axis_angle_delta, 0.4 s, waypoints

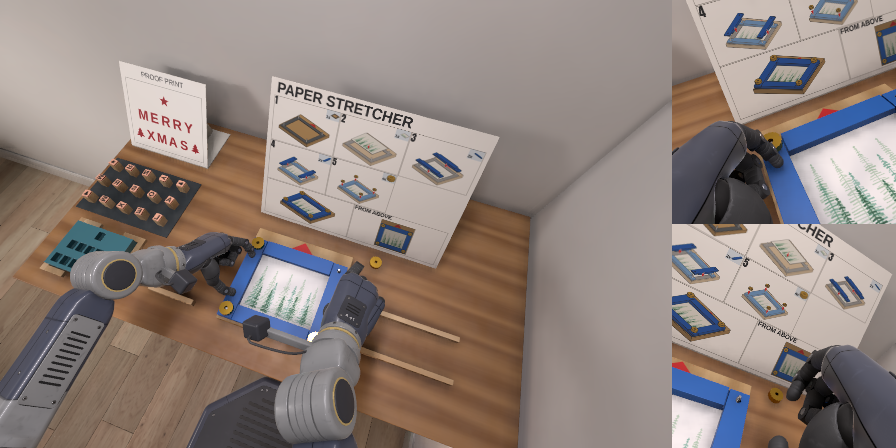R 417 -84 913, 28 11 -95, 95 -18 25, 20, tips 17 22 106, 17 71 108, 7 43 74, -10 40 66, -22 39 59. L 412 126 847, -1 -43 -90, -100 3 0, 46, tips 16 -5 123, 15 -89 124, 7 -43 74, -10 -40 66, -21 -39 59. Base. Camera 261 -104 1470, 45 12 -88, 33 -94 4

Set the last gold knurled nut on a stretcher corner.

right position: 4.4 -1.6 -0.2; rotation: 0.10 0.16 -0.98 15.0; gripper: 2.0; thumb: 0.0 0.1 0.0; index: 0.0 0.0 0.0; middle: 0.0 0.0 -0.1; ring: 0.0 0.0 0.0; little: 0.0 0.0 0.0
left position: -0.2 0.1 -0.2; rotation: 0.36 -0.77 -0.53 0.3; gripper: 5.0; thumb: -0.4 0.4 0.0; index: 0.0 -0.1 0.0; middle: 0.0 0.0 0.0; ring: 0.0 0.0 0.0; little: 0.0 0.1 0.0
base: 0.0 0.0 0.0
